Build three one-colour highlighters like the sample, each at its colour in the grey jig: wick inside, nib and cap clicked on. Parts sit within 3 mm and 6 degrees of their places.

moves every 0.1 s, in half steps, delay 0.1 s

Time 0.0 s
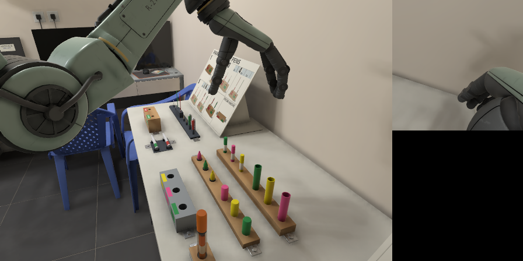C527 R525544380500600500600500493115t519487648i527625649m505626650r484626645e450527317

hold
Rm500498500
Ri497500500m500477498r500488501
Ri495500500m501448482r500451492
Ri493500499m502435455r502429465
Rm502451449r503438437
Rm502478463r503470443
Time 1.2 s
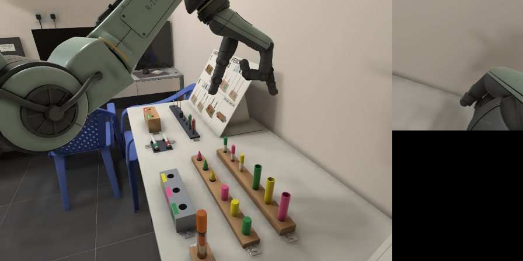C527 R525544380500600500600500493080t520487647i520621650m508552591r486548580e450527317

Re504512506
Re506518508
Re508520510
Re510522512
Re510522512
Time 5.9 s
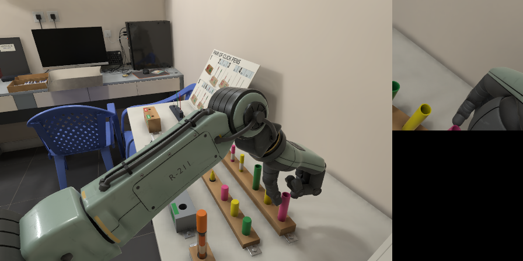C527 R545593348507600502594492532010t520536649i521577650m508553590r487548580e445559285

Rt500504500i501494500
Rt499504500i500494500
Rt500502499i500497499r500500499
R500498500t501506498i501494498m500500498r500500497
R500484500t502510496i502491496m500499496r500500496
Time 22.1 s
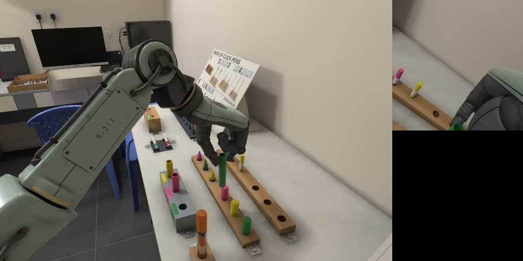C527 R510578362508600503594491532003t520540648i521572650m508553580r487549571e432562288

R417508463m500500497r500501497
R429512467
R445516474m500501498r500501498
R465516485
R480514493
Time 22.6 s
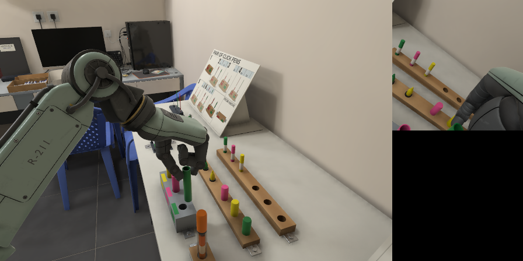C527 R491580354508600503594492532003t520540648i521572650m508554576r487551568e419566275

R492510498
R498504498
hold
hold
R498506500
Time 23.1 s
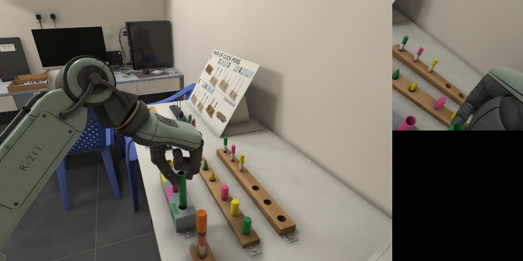C527 R489582353507600503594492532004t520540648i521572650m508554576r487551567e417567273

R498512500
R498516500
R498516500
R500520500
R500526500
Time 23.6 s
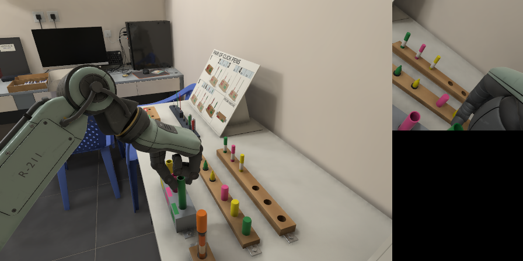C527 R489586353507600503594492532004t520540648i521572650m508554576r487551567e417567272

R500532500
R500534500
R500526500
R500516498
R500508500
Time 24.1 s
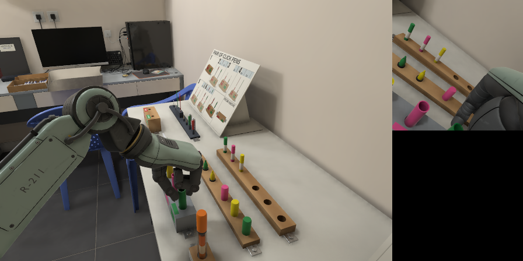C527 R489593353507600502594492532004t520540648i521572650m508554576r487551567e415567269

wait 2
R500502500t500506498i501494498r500501500
Rt500502499i500498499
Rt500499500i500501500r500499500
R500502500r500499500
R500502500t500499500i500501500
Rt500499500i500501500
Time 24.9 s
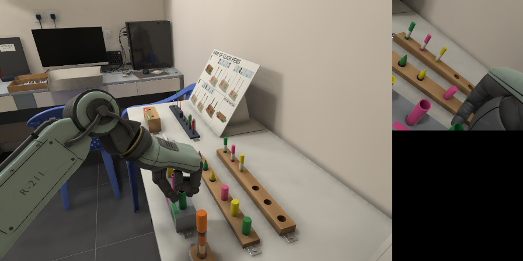C527 R489594353507600503594492532006t519539648i521574650m508554576r487550567e415567269

R500498500t500497500i499503500
R500494500t500496500i499503500
R500480500t500496500m500500502r500499503
R502468502t500499500i500500501m500501505r500499506
R515460517m500500506r500497508
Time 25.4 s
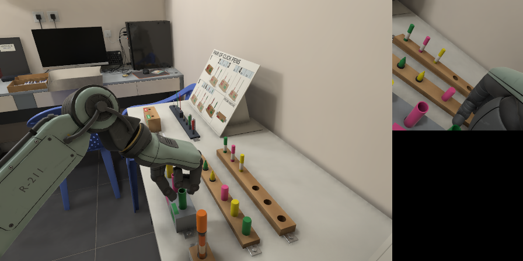C527 R489592353507600503594492532012t519535648i521577650m508554577r487550569e415567269

R533462533i500499500m500496507r500499507
R552472550m500498507r500500506
R566484563m500499506r500501504
R569492569i500501500m500502504r500500503
R569498569m500500503
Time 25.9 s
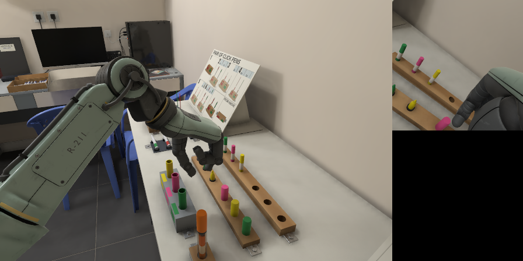C527 R501584366507600502594493532010t519535648i521577650m508552587r487549579e425564283

R570504567m500500502
R569506569
R569510569
R568514567
R558518556
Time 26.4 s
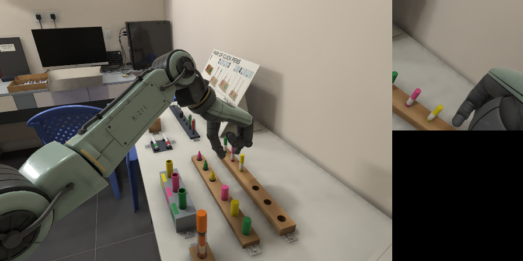C527 R521586385506600502594493532010t519535648i521577650m508552589r487548580e439555301

R544518544
R527516527
R513514515
R506510506
hold
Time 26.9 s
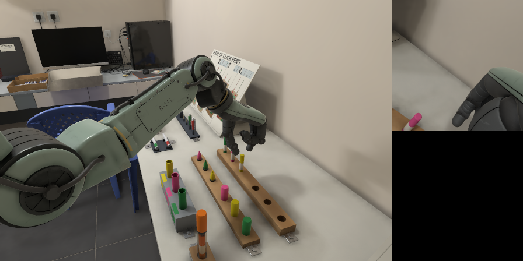C527 R529590393507600502594493532010t519535648i521577650m508552589r487548580e447547310

hold
hold
R498512500
R498522500i500498500
R500522498t500504500i500495500
R500516500
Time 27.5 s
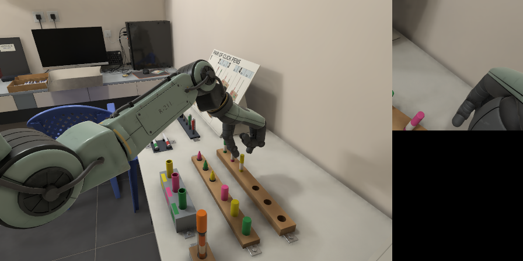C527 R529593394507600502594492532010t519535648i521577650m508552589r487548580e447548310

R500510500i500495500
R500506500t500503500i501495500
Rt500503500i501495500
Ri501495500
Rt500503500i500495500
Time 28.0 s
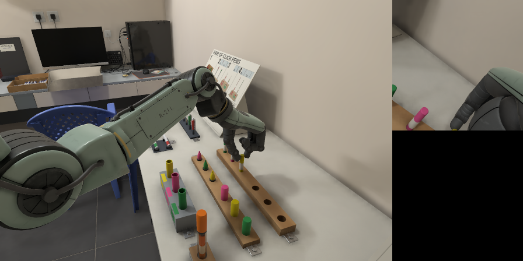C527 R530596394507600502594492532001t520540648i522570650m508552589r487548580e447548310

R500496500t500502500i500497499
R500484498t501506498i501494497m500500497r500500497
R496468498t501510497i502491496m500499496r500500496
R480456495
R460452492m500500496r500500496
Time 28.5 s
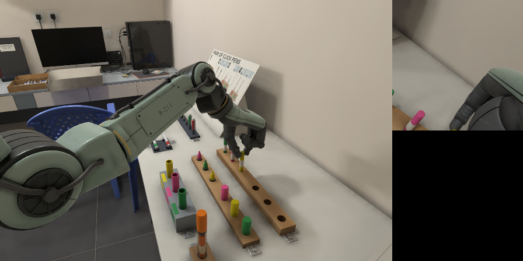C527 R529592393507600503594492532000t520541648i522567650m508552587r487548577e447548310

R438454486i501491497m500500496
R425458481m500500496r500500497
R419462481m500500496r500501497
R417466481
R415470481t501509497m500500496r500501497
